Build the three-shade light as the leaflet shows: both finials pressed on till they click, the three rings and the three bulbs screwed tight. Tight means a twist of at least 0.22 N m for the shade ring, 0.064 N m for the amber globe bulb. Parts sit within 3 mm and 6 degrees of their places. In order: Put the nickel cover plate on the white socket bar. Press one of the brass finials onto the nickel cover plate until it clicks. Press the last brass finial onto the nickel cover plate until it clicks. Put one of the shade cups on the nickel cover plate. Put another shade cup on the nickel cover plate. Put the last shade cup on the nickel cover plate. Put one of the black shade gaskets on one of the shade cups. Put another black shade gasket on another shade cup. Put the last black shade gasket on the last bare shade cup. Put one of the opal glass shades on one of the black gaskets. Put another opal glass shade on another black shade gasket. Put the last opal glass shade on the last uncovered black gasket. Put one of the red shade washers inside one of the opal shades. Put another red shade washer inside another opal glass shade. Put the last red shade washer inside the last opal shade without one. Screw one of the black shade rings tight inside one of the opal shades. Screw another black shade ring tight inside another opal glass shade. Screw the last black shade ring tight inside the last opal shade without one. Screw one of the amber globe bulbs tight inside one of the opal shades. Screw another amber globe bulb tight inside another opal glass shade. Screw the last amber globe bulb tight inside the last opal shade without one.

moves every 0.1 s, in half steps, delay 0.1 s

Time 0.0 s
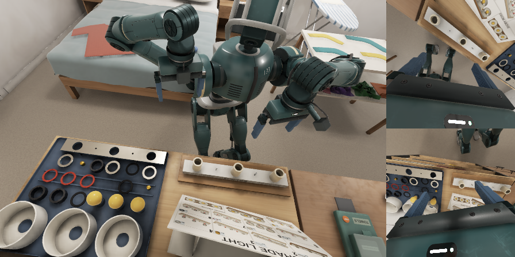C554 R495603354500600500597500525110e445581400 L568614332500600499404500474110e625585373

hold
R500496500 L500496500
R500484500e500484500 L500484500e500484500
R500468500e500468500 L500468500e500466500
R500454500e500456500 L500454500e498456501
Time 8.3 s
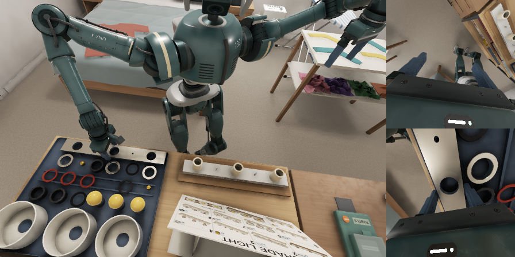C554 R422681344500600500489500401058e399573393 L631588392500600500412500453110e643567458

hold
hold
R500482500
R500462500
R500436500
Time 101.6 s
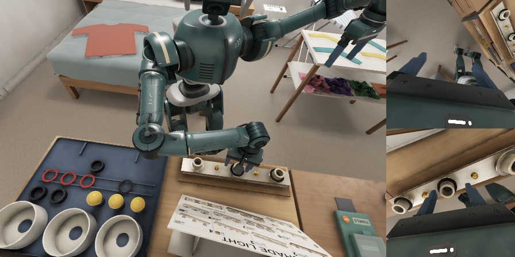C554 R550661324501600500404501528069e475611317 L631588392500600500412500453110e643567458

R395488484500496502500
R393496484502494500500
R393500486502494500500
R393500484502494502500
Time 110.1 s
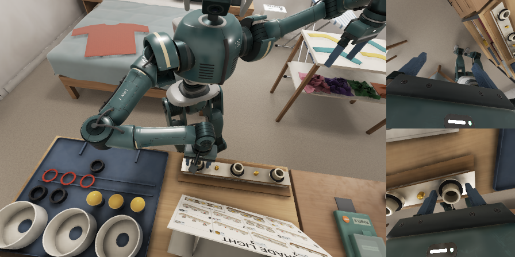C554 R514671328500600500401500512068e440614325 L631588392500600500412500453110e643567458

R498466500
R482448497
R461442493500498500500
R433454487500492500500e432466533
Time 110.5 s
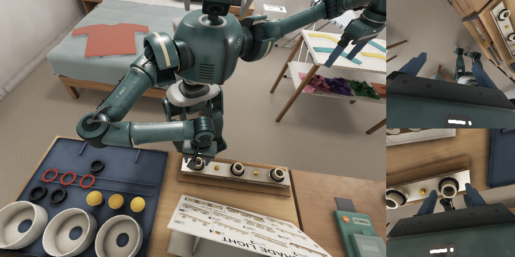C554 R512662328500600500401500511068e438611325 L631588392500600500412500453110e643567458

R410474483500484500500e412468553
R400488477502472500500
R400496471502464500500
R407500457502462500500
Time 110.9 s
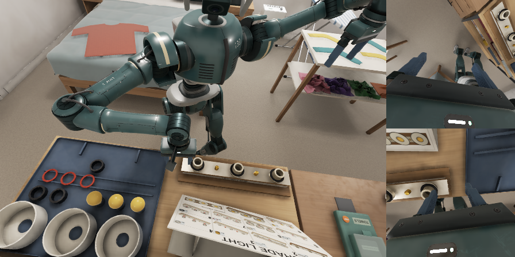C554 R493657323500600500400500496068e421605335 L631588392500600500412500453110e643567458

R417500440500462500500
R430500425500460500500
R441500414500460502500
R455500405500460502500
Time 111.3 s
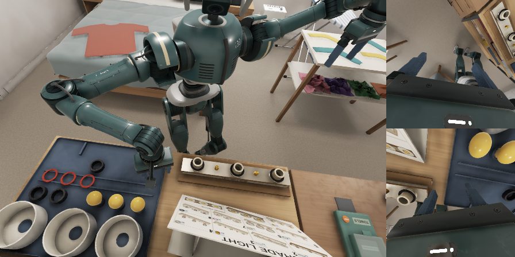C554 R476657310501600500405501468068e410602346 L631588392500600500412500453110e643567458

R467500400498460500500
R472500398498464500500
R475502400498468500500
R479506411500480500500
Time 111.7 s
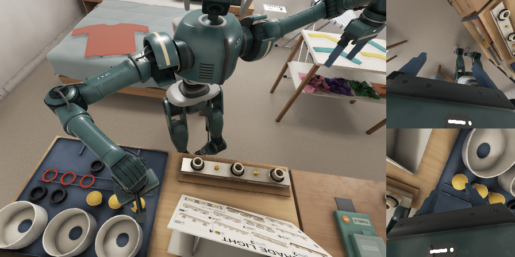C554 R468657289500600500417500444068e414603342 L631588392500600500412500453110e643567458

R485510427498490502500
R490512449
R496514468e515500487
Re508498493
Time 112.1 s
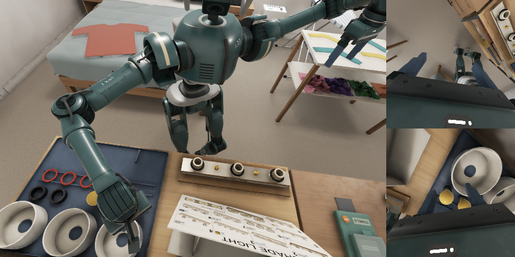C554 R465660275500600500422500438068e420605336 L631588392500600500412500453110e643567458

R500502496
R500502500
hold
hold
hold
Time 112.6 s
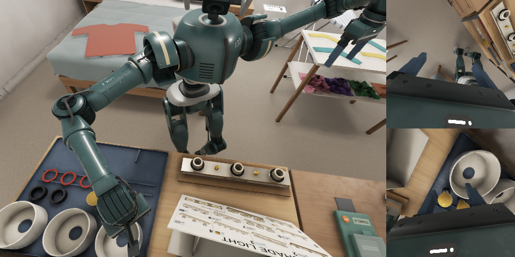C554 R465660274500600499422499438068e421605335 L631588392500600500412500453110e643567458

R500516498500500500462
R500534498
R500550498
R500554498
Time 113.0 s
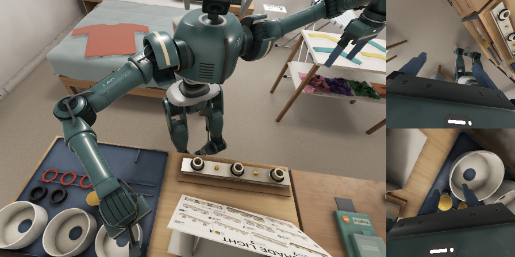C554 R464665274500600499422499438049e421606335 L631588392500600500412500453110e643567458

R500544500
R500528500
R500514500
hold
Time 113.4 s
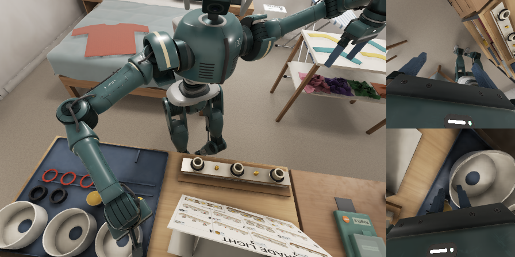C554 R464673273500600500422499438030e422608335 L631588392500600500412500453110e643567458

hold
hold
R500498500500500500470
hold
R500500500
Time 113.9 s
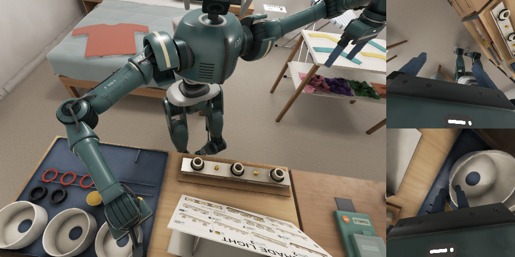C554 R464674273500600499422499438020e422609335 L631588392500600500412500453110e643567458

hold
hold
hold
R500500500500500500500
hold
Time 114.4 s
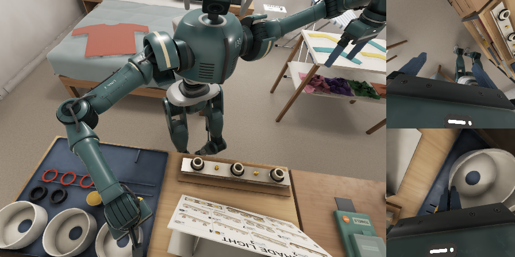C554 R464674273500600500422500438004e422609335 L631588392500600500412500453110e643567458

hold
R500482500
R500460500
R500430500
R500412504
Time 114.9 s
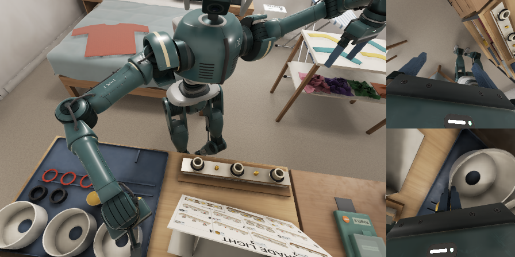C554 R464668273500600500422500438004e422608335 L631588392500600500412500453110e643567458

R501404520
R503412546
R504438576
R505466600500496500500
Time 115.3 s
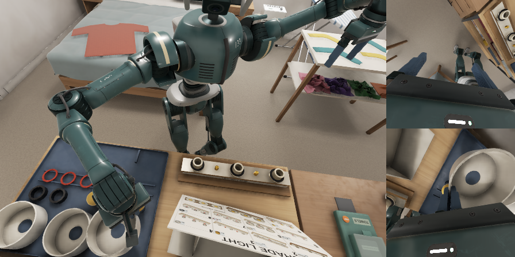C554 R465648283500600499422500438004e416602339 L631588392500600500412500453110e643567458

R506488612500492500500
R509496616502488500500
R516500613502486500500
R528500610500486502500
